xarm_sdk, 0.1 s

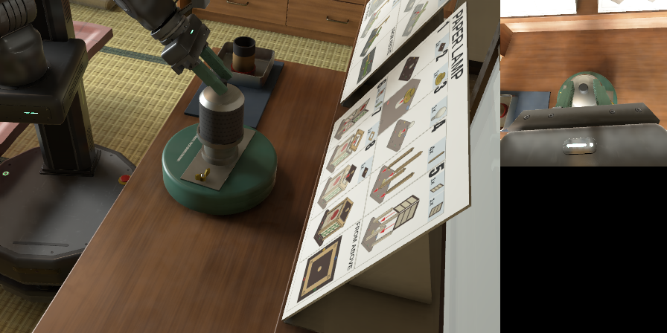R 406 541 245, 10 69 -72, 99 -15 0, 36. Camera 1293 582 849, -74 2 -68, -2 100 5
arm.set_servo_cartesian([405.7, 541.1, 244.5, -179.7, -43.8, 81.2])
arm.set_gripper_position(279)

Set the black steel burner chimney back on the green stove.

arm.set_servo_cartesian([403.9, 528.5, 265.6, -179.7, -43.8, 81.2])
